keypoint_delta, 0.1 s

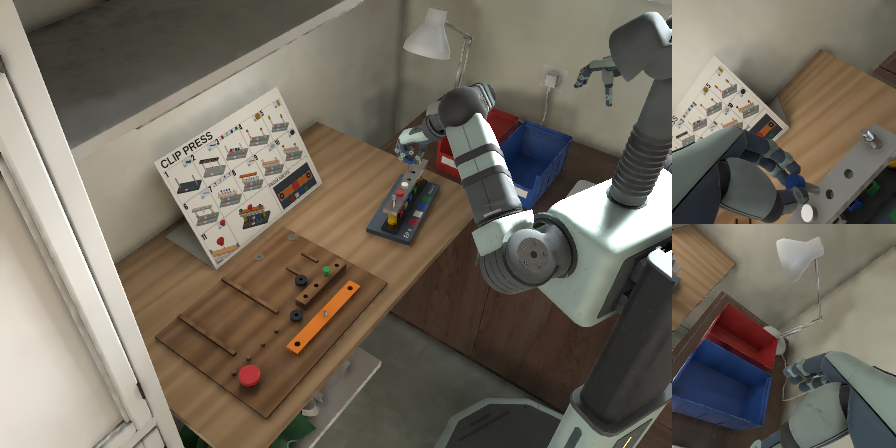R 630 774 1286, 0 100 0, -48 0 88, 81, tips 13 -10 103, 18 89 104, 3 90 105, -11 90 102. L 188 926 1223, 0 100 1, 90 0 -44, 11, tips 13 -27 104, 20 -51 105, 5 -51 105, -8 -36 47. Base. Camera 1091, 0 69 73, 100 0 0

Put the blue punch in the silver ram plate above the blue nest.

R500500500500500500500500500 L500513499491499506510499497t500490497i498504499m500507497r500500500 B500500500
